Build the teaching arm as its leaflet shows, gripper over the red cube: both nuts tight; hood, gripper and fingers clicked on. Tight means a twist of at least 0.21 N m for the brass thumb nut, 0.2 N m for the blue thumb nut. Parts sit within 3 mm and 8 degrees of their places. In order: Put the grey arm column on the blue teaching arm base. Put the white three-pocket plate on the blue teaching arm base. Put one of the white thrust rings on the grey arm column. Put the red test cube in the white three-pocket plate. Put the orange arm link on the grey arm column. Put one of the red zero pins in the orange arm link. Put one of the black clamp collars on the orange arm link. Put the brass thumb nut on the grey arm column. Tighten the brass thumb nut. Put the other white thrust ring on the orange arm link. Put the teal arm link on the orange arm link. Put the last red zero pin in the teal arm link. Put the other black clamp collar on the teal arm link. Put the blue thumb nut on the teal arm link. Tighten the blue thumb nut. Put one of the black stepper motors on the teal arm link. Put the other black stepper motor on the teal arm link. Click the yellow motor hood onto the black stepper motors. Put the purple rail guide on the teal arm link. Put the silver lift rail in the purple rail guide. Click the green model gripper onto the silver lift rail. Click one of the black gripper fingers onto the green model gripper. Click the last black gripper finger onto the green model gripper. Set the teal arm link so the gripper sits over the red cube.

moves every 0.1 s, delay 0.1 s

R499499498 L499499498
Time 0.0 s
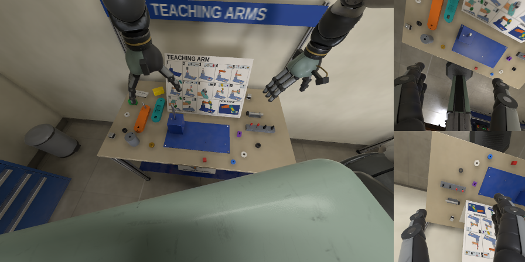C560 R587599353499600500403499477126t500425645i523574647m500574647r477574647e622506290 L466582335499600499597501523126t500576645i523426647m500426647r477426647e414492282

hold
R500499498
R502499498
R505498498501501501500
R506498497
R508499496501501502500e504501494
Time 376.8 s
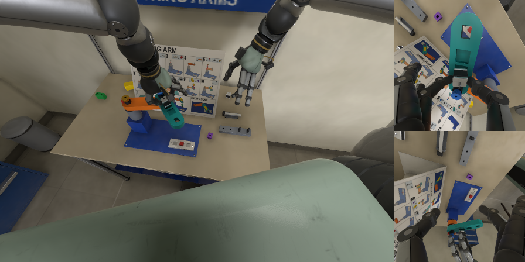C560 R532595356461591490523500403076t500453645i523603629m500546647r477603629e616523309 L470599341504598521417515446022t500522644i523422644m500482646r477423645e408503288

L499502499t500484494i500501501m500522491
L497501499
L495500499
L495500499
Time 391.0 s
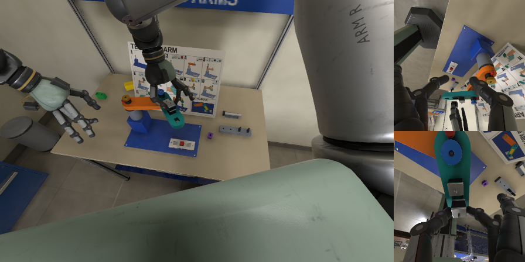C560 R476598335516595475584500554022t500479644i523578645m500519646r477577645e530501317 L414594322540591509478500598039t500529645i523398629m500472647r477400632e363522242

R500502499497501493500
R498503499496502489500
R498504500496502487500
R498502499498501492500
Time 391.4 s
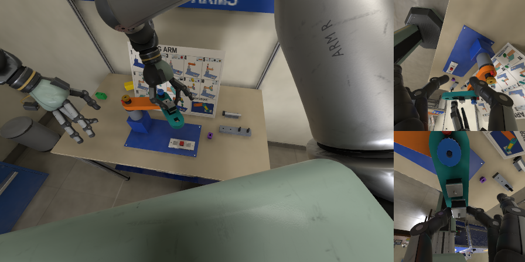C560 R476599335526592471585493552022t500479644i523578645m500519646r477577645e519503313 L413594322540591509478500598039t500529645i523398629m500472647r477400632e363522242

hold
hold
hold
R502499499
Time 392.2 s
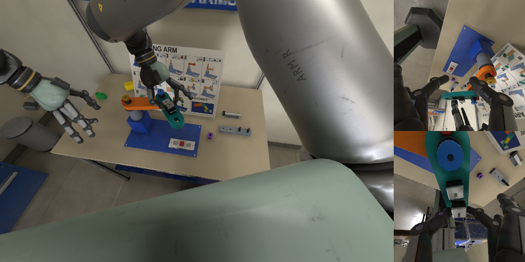C560 R475600335532590469585488552022t500479644i523578645m500519646r477577645e511505309 L414594322540591509478500598039t500529645i523398629m500472647r477400632e363522243

R503504499502500505500
R503506499502501507500e526504520
R503506499503501509500
R503505498502500508500
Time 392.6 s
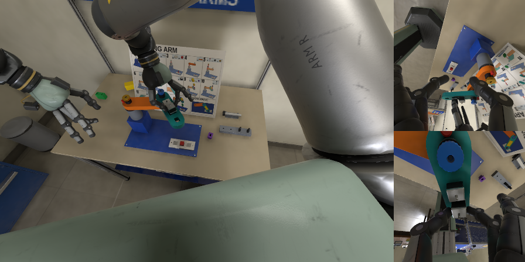C560 R475601335526592471585492551022t500479644i523578645m500519646r477577645e518505314 L414594322540591509478500598039t500529645i523398629m500472647r477400632e363522243

R502503498502500505500
R500503498501500504500
R500504498501500503500
R501503499501500502500
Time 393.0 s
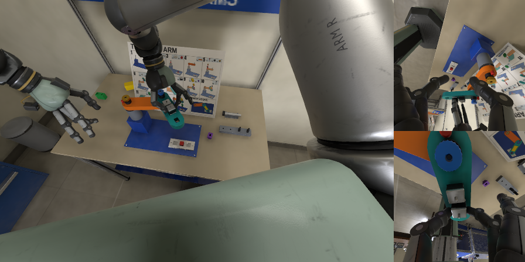C560 R475603335517595474586498551022t500479644i523578645m500519646r477577645e528506320 L413595322540591509478500598039t500529645i523398629m500472647r477400632e363522243

hold
hold
hold
hold
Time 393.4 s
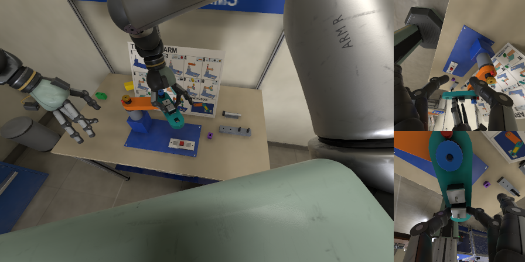C560 R475603335516595474586499551022t500479644i523578645m500518646r477577645e529506320 L413595322540591509478500598039t500529645i523398629m500472647r477400632e363522243

R501501499
R501500499
hold
R500501499
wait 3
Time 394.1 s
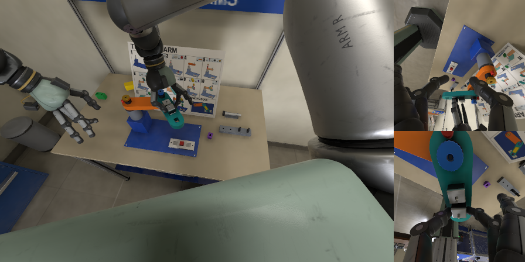C560 R475603335516595474586499551022t500479644i523578645m500518646r477577645e529506320 L413594322540591509478500598039t500529645i523398629m500472647r477400632e363522243

R501503499
hold
Ri500499500m500477491
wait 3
R501501499
R501500499
R500500499499498500500
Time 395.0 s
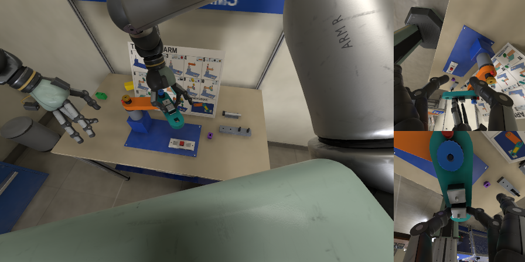C560 R475603335516595474586499551022t500479644i523577645m500518646r477577645e529506320 L413595322540591509478500598039t500529645i523398629m500472647r477400632e363522243

R499500499499497500500
hold
R500501500
R501501500
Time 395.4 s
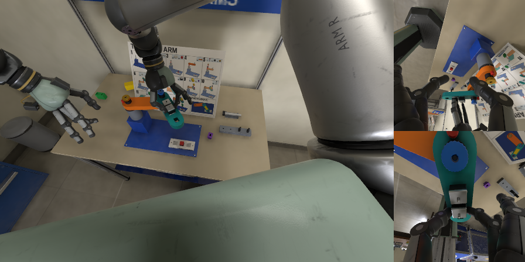C560 R474603335517595474585499553022t500479644i523577645m500519646r477577645e528506319 L413595322540591509478500598039t500529645i523398629m500472647r477400632e363522243

R501501499
hold
hold
hold
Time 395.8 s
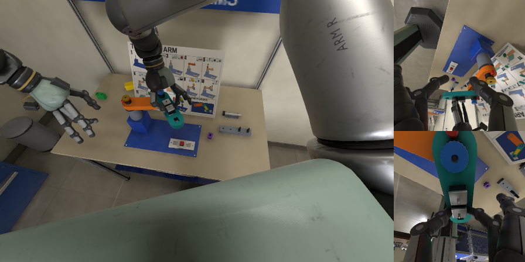C560 R474604335517595474585499553022t500479644i523577645m500519646r477577645e528506320 L413594322540591509478500598039t500529645i523398629m500472647r477400632e363522243

hold
hold
R501498499501501501500
R501497499500503501500
R501497499500502500500
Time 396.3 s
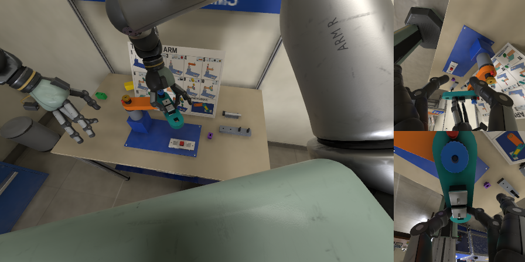C560 R474604335516595474585500552022t500479644i523577645m500519646r477577645e528506320 L413594322540591509478500598039t500529645i523398629m500472647r477400632e363522242

hold
R501499499
hold
hold
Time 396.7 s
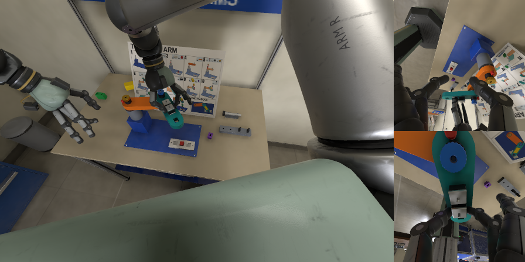C560 R474603335516595474586499551022t500479644i523577645m500519646r477577645e528506320 L413595322540591509478500598039t500529645i523398629m500472647r477400632e363522243

hold
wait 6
R501500499t500513496m500481493 L501495499
R501501499t500505499m500492498 L501491499
Rt500499500m500500501 L501486499
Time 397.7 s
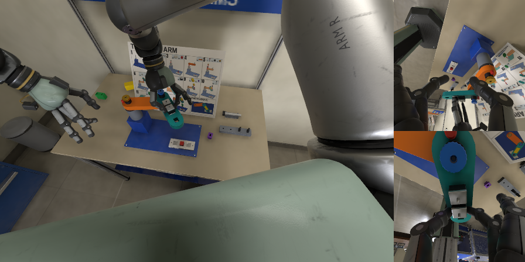C560 R474604335516595474586499551023t500479644i523577645m500519647r477577645e529506320 L413593322540591509478500598039t500529645i523398629m500472647r477400632e363522242

R501500499m500500499 L501484499
Rm500500499 L502486499
Rt500499500m500500499 L502490499
Rt500497500i500503499m500503500r500503499
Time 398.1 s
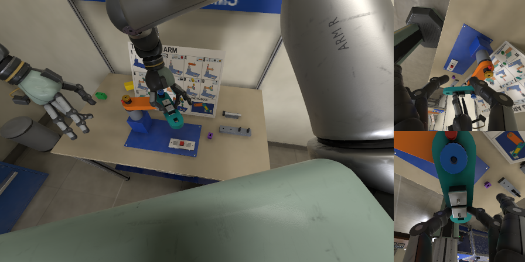C560 R474604335516595474586499551026t500477645i523577645m500521647r477577645e528506320 L414588322540591509478500598039t500529645i523398629m500472647r477400632e364520242

R501498499t500493500i500510496m500507500r500509495
R501495500i500516491r500514493
R500491501t500496500i500516490m500504500r500514492
R499485502i500513491r500515490
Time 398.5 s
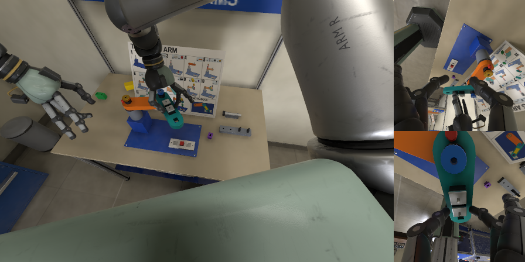C560 R474602335516595474586499551038t500472645i523588640m500527647r477588640e528506320 L413587322540591509478500598039t500529645i523398629m500472647r477400632e364520242

R499480503i500510493r500511491
R500476502i500507494r500509493
R500476500
R501481499
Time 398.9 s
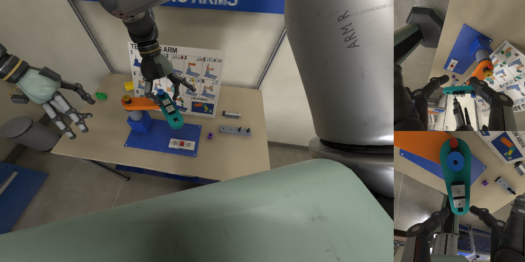C560 R473594337516595474586499551039t500471645i523601631m500528647r477601630e527502316 L413587321540591509478500598039t500529645i523398629m500472647r477400632e364520242

R502487499i500504496
Ri500504496
Ri500504496
hold
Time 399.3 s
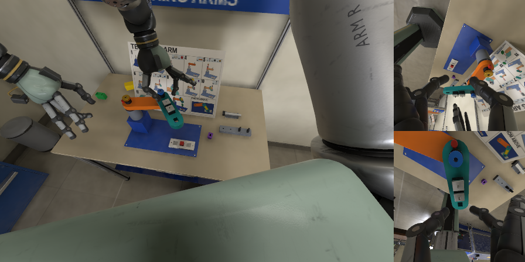C560 R473589337516595474586499551039t500471645i523599633m500528647r477603629e526498313 L413587322540591509478500598039t500529645i523398629m500472647r477400632e364520242

hold
R501499498
hold
Ri500504496 L502498499
hold
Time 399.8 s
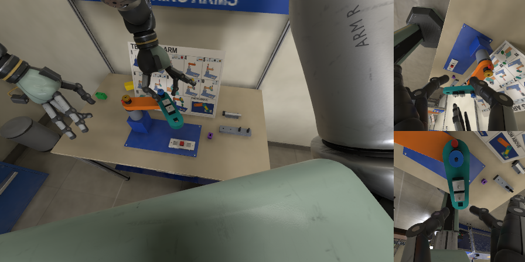C560 R473589337516595474586499551039t500471645i523598633m500528647r477602629e526499313 L413587322540591509478500598039t500529645i523398629m500472647r477400632e364520242

hold
L502499499
Ri500504496
hold
B500501498
B499505492
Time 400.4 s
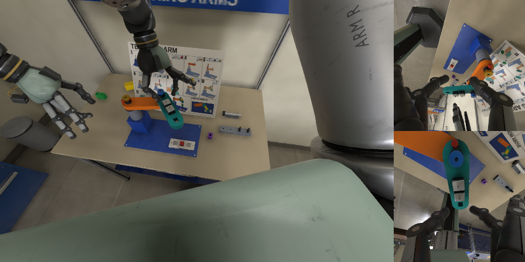C560 R473589337516595474586499551039t500471645i523597634m500528647r477602629e526499313 L414587322540591509478500598039t500529645i523398629m500472647r477400632e364520242

B498511483
Ri500504496 B497517473
B496522465
B495528457
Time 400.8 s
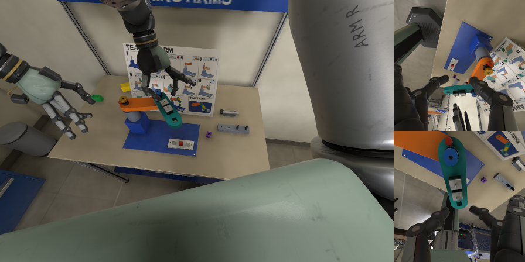C560 R472589337516595474586499551039t500471645i523597634m500528647r477602629e525499313 L413587321540591509478500598039t500529645i523398629m500472647r477400632e363520242

B494533449
Ri500504497 B494537442
B494540437
B494543431
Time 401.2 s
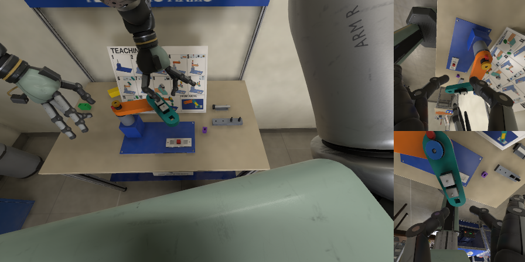C560 R472589337516595474586499551039t500471645i523597634m500528647r477602629e525499313 L413587322540591509478500598039t500529645i523398629m500472647r477400632e364520242

Ri500504496 B493546427
B493549423
Ri500504497 B493550422
B493550421
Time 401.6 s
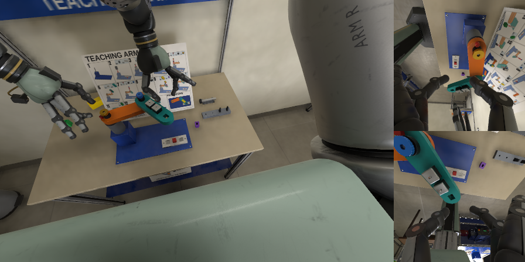C560 R472589337516595474586499551039t500471645i523599632m500528647r477602629e525499313 L414587322540591509478500598039t500529645i523398629m500472647r477400632e364520242

B493551420
Ri500501499 B493550421
B493549423
B494547425
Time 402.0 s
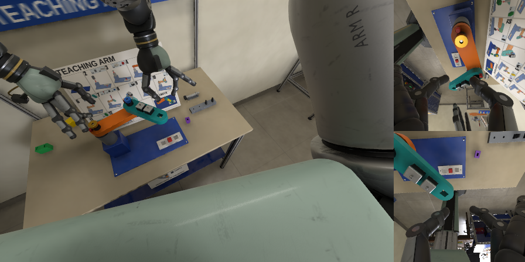C560 R473589337516595474586499551039t500471645i523603629m500528647r477602629e526499314 L414587322540591509478500598039t500529645i523398629m500472647r477400632e364520243

B494544430
B494541435
B494538440
B494534446
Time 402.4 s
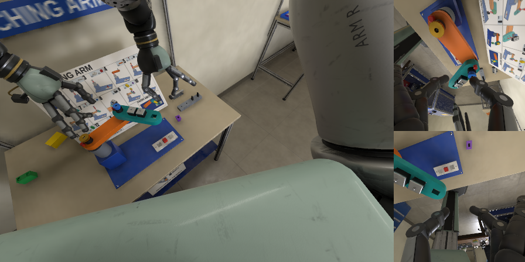C560 R473589337516595474586499551039t500471645i523602629m500528647r477602629e526499313 L414587322540591509478501598039t500529645i523398629m500472647r477400632e364520243

B495529454
B496524462
B497518471
B497513480
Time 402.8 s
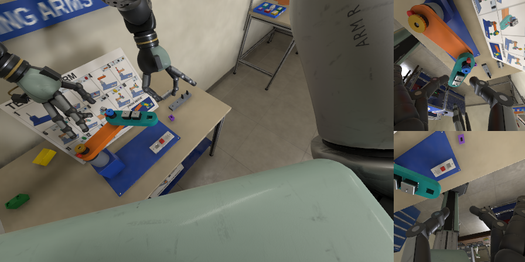C560 R473589337516595474586499551039t500471645i523602629m500528647r477602629e526499314 L414587322540591509478500598039t500529645i523398629m500472647r477400632e364520243

B498507489
hold
hold
hold
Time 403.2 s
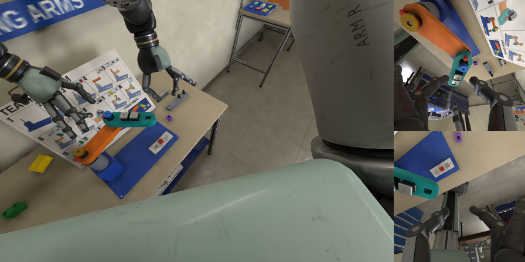C560 R473589337516595474586499551039t500471645i523602629m500528647r477602629e526498314 L414587322540591509478500598039t500529645i523398629m500472647r477400632e364520242

hold
hold
hold
hold
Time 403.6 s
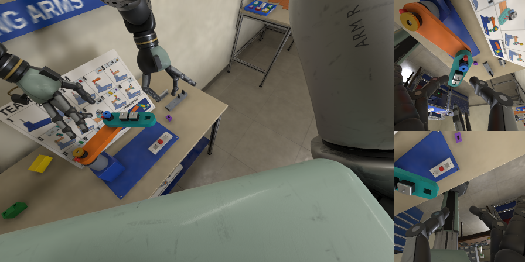C560 R473589337516595474586499551039t500471645i523602629m500528647r477602629e525499313 L414587322540591509478500598039t500529645i523398629m500472647r477400632e364520242

hold
hold
Lt500502501i500501501m500499501r500499499
Lt500512504i500507506m500488503r500504503
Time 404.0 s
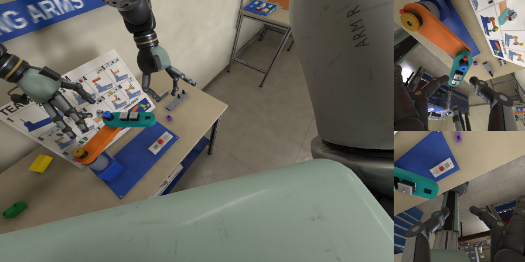C560 R473589337516595474586499551039t500471645i523602629m500528647r477602629e526499313 L414587322540591509478500598039t500529645i523398629m500472647r477400632e364520242

Lt500529504i500517512m500472503r500514509
Lt500540501i500524515m500465501r500521512
Lt500537497i500522512m500468498r500518509
Li500514507m500478496
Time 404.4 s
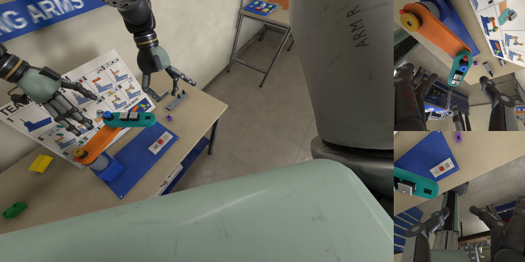C560 R473589337516595474586499551039t500471645i523602629m500528647r477602629e526499313 L414587322540591509478500598097t500557649i523416642m500443650r477418644e364520242

Lm500487497r500505501
Lm500494498
hold
R502500500500501500500
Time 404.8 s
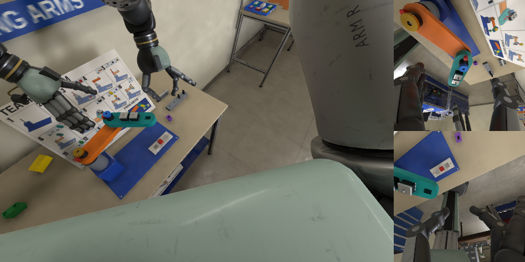C560 R473589337516595474586499551039t500471645i523602629m500528647r477602629e526499313 L414587322540591509478500598126t500574645i523425646m500426647r477426646e364520242

R504500502501504500500
R506501506501508501500
R508501510501512501500
R511502513502518501500
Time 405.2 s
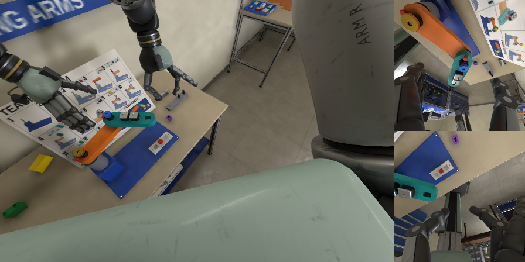C560 R474590339513596474590499543039t500471645i523602629m500528647r477602629e528499315 L414587322540591509478500598126t500576645i523426646m500426646r477426646e364520242

R512502514502523502500
R513502516502528502500
R513502517501531502500e532509514
R513503517500532503500e533511513
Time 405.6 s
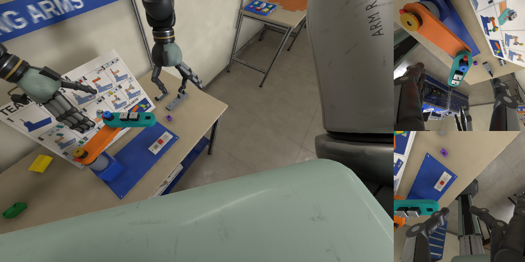C560 R478591346501596474600501507039t500471645i523602629m500528647r477602629e539503322 L414587322540591509478500598126t500576645i523426646m500426646r477426646e364520242

R513503517498534503500
R513503517497533503500
R513503517496532502500
R512503516495529502500
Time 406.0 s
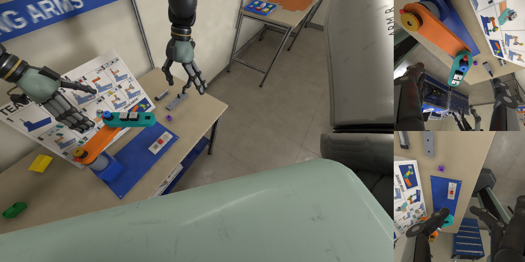C560 R482592355484595474590504457039t500471645i523602629m500528647r477602629e555509328 L414587321540591509478500598126t500576645i523426646m500426646r477426646e364520242

R511502515495526503500
R510502513495521502500
R510502511496516502500
R507501509497512502500
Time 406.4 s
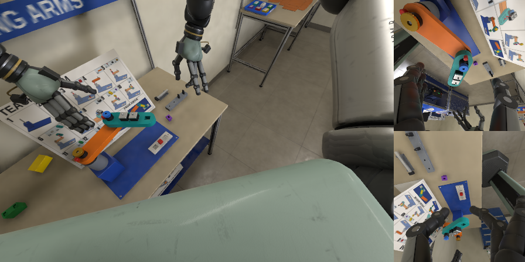C560 R486593361472593475569501428039t500471645i523602629m500528647r477602629e565516331 L413587321540591509478500598126t500576645i523426646m500426646r477426646e363520242

R506501506498508501500
R504500503499505500500
hold
hold
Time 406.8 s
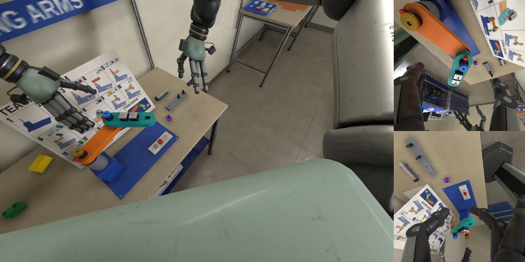C560 R488594364468592476560500420039t500471645i523602629m500528647r477602629e569519331 L413587321540591509478500598126t500576645i523426646m500426646r477426646e364520242

hold
L499500492502496493500t500497500i500504500m500504500r500504500
L498501484505491486500t500493500i500507500m500507500r500507500
R500499498 L495501474505488482500t500490500i500510500m500510500r500510500
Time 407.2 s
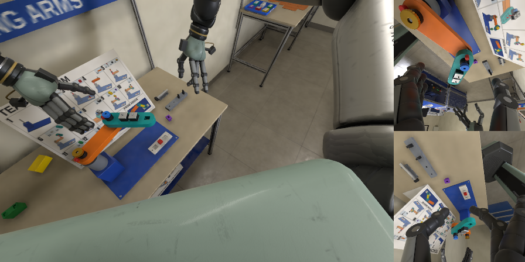C560 R488594364468592476560500420039t500471645i523602629m500528647r477602629e569519331 L413587319546588512474500596126t500574645i523428647m500429647r477429647e361522238

L493501466505486480500t500489500i500510500m500510500r500510500
L493502459504485479500t500490500i500511500m500511500r500510500
L494503454501485480500t500492500i500511500m500511500r500511500
L492503449499485481500t500494500i500511500m500511500r500511500
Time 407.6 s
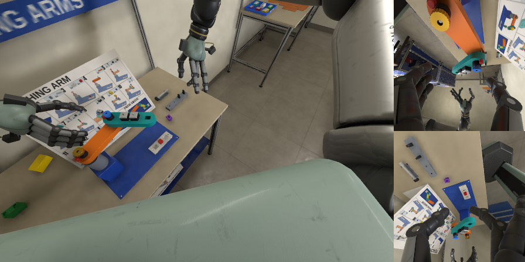C560 R488594364468592476560500420039t500471645i523602629m500528647r477602629e570519332 L411588305565570530454504589103t500562645i523441647m500441647r477441647e357547212

L488504446497485483500t500494500i500511500m500511500r500512500e527547436
L479505448493487486500t500493499i500511500m500511500r500512500e528516442
L468505452491488489500t500492499i500512500m500512500r500512500e523491452
L459504464490490492500t500492499i500512500m500511500r500511500e512471470
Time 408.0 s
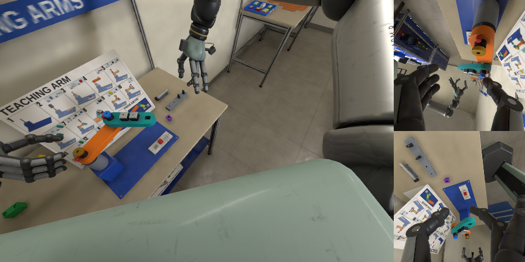C560 R488594365468592476560500420039t500471645i523602629m500528647r477602629e569519332 L403590283572555542438522575083t500555645i523454647m500455647r477455647e368568183

L452504475488492495500t500491500i500505500m500505500r500505500e501457489
Re498499500 L448505485487493498500t500490500i500505500m500504500r500504500e491457507
L446505493486493500500t500489500e484469524
L454503498488494501500t500501500i500501500m500501500r500501500e484473527
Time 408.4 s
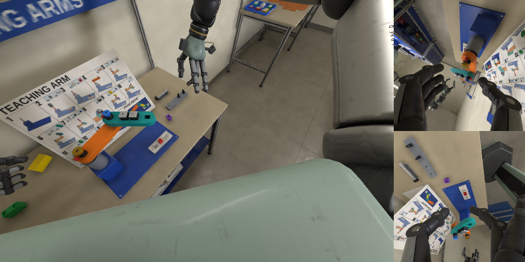C560 R488594365468592476560500420039t500471645i523602629m500528647r477602629e569520332 L381592273570558542431539561066t500546645i523462647m500462647r477463647e371554175

L467503501491496502500t500497500i500504500m500504500r500504500e488474523
L476501502493497503500i500501500m500501500r500501500e491475521
L478500502493498503500t500495500e491478522
L477501501493498503500t500495500i500499500e492478525
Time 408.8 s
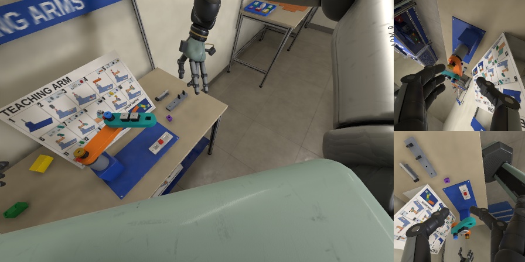C560 R488595365468592476560500420039t500471645i523602629m500528647r477602629e569520332 L366594273566565539426545551060t500542645i523465647m500465647r477465647e366544184

L477504502493497503500i500501500m500502500r500501500e494479524
L477503504493497504500t500491499i500505499m500505499r500505499e494482523
L478504503493497504500t500498500i500499500m500499500r500499500e494485525
L479504502494497504500m500498500e495485525
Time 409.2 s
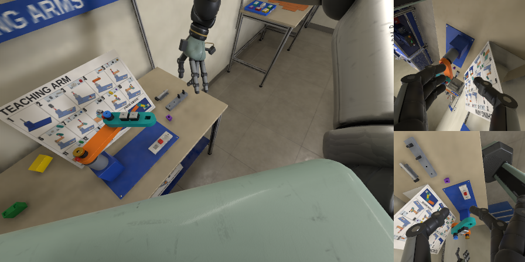C560 R488594365468592476560500420039t500471645i523602629m500528647r477602629e569519332 L356595274561571534422546543052t500536645i523467646m500467646r477467646e364533193

L479506503494498505500t500502500e496488524
L479509505493498506500e495493527
L478512506492497506500e496493528
L478513506493496506500e499486527
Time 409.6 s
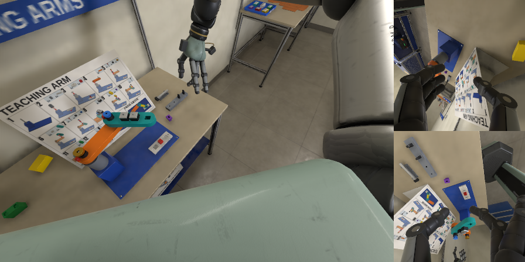C560 R488594365468592476560500420039t500471645i523602629m500528647r477602629e569519332 L345599276555579529418545535055t500537645i523464647m500464647r477464647e362527204

L477516508492496508500e501482529
L473525513490496512500e502482535
L472534519489495515500e502488540
L475540522489495516500e501498540
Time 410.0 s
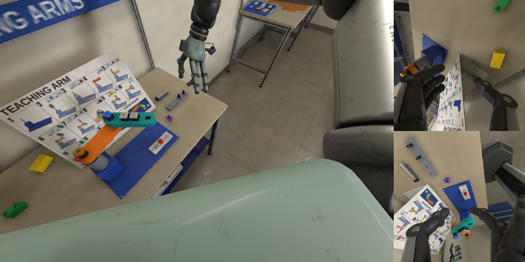C560 R488594365468592476560500420039t500471645i523602629m500528647r477602629e569519332 L333609281542589519410537524056t500537645i523464647m500464647r477464647e362520218

L478544523490495518500e499508539
L480546523491496519500e500511538
L482544522492497518500e501515539
L485540519494498517500e502517536
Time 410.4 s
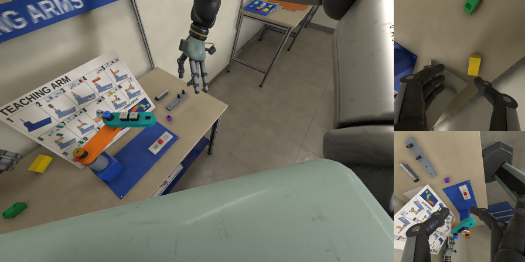C560 R488594364468592476560500420039t500471645i523602629m500528647r477602629e570519331 L323629291518598506403517515056t500537645i523464647m500464647r477464647e362522235

L488536515496498514500
L492530510498499509500
L496525504500500505500
L499518500
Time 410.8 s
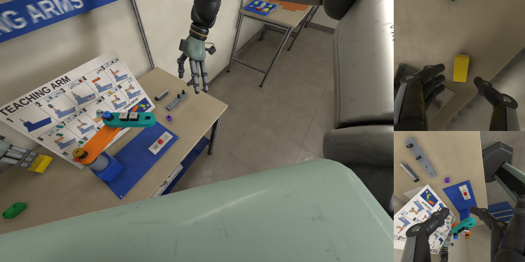C560 R488594364468592476560500420039t500471645i523602629m500528647r477602629e570519331 L317644297502600499401502512056t500537645i523464647m500464647r477464647e363529248

L501511499
L501504499
hold
hold
